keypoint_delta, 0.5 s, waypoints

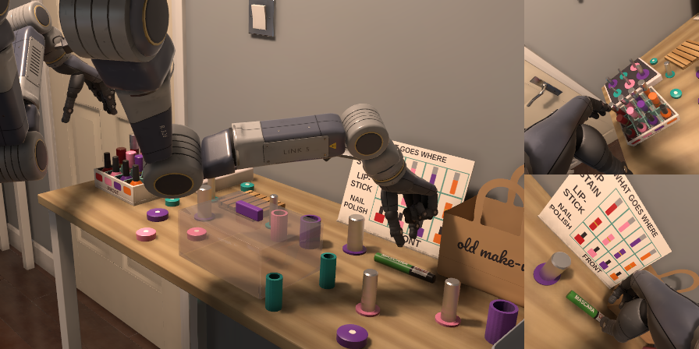R 261 464 1012, 15 98 -14, 69 -1 73, 14, tips 15 27 124, 15 67 125, 6 43 74, -10 41 66, -21 39 60. L -380 347 1381, 0 100 0, -70 0 -71, 96, tips 15 12 123, 21 -106 124, 4 -106 125, -13 -107 122, -28 -104 102. Base. Camera 539, 1 33 94, 100 -2 0

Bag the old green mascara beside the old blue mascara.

R505553504503500503497500497t500502500i500499500m500500500r500500500l501500500 L500500500 B500500500
